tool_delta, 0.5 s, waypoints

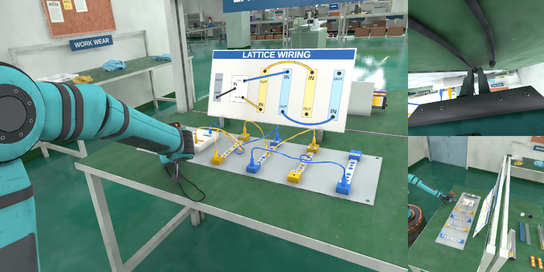R -151 487 958, -22 60 77, -96 -1 -27, 10. Camera 503, -3 39 92, 100 9 0

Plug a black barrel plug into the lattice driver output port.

R383498452532548536490
